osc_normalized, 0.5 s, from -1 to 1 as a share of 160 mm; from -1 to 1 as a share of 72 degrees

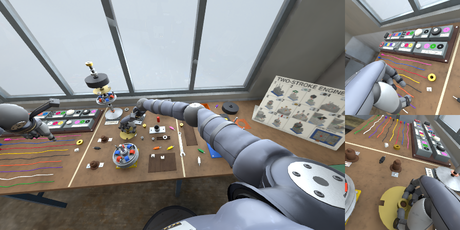R 628 44 807, -28 20 -94, 57 82 0, 10, tips 18 29 106, 19 63 108, 6 43 73, -10 40 64, -21 40 58. L 601 331 973, 0 0 -100, -84 -54 0, 10, tips 15 -29 124, 16 -64 125, 6 -43 74, -10 -40 66, -21 -39 59. Base. Head -24 45. Camera 125 -33 1393, 65 -29 -71, -41 -91 0

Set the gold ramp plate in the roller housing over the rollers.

[0.001, 0.000, 0.138, 0.000, 0.000, 0.000, 1.00, 0.006, 0.048, -0.025, 0.012, -0.044, -0.030, 0.000, 0.001, -0.029, 0.001, -0.001, -0.029, 0.005, 0.007, -0.017, 0.000, 0.000, 0.000, 0.000, 0.000, 0.000, 0.81, 0.000, 0.000, 0.000, 0.000, 0.000, 0.000, 0.000, 0.000, 0.000, 0.000, 0.000, 0.000, 0.000, 0.000, 0.000, 0.000, 0.000, 0.000, 0.000, 0.000]
